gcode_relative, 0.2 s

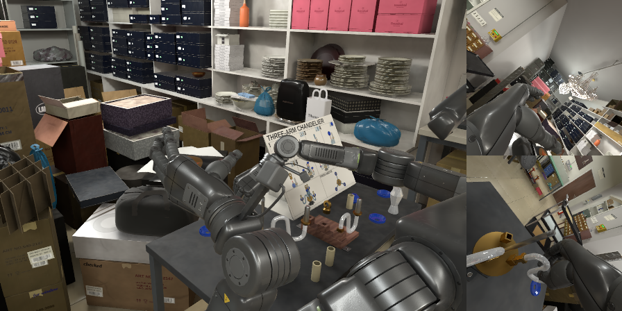R 588 147 139, 32 18 -93, -28 96 9, 3, tips 14 38 124, 23 58 125, 5 55 124, -10 43 56, -22 42 51. L 296 412 474, 82 -55 16, -50 -83 -26, 96, tips 15 12 123, 21 -106 124, 4 -106 125, -13 -107 122, -28 -104 102. Base. Camera -192 635 666, 81 -47 -36, -50 -87 1

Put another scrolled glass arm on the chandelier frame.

T1 G91 G1 X-0.7 Y0.1 Z-3.6 A0.0 B0.0 C0.0 S0.0
